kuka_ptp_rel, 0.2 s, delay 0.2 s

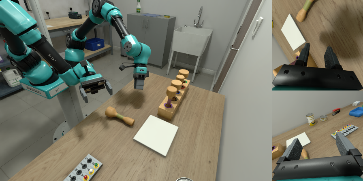R joints 5 34 128 -150 79 -25, 660 -307 176, 83 -55 -12, -56 -83 -1, 94. L joints -24 56 71 9 39 50, 746 -88 107, 19 -51 -84, -52 68 -52, 42. Camera 980 -654 524, -33 74 -59, 90 42 4

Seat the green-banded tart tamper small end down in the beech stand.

R: PTP_REL {A1 3.89, A2 -3.11, A3 1.16, A4 -1.05, A5 -1.12, A6 0.09}
L: PTP_REL {A1 -4.08, A2 3.87, A3 -4.14, A4 -8.29, A5 5.03, A6 0.89}
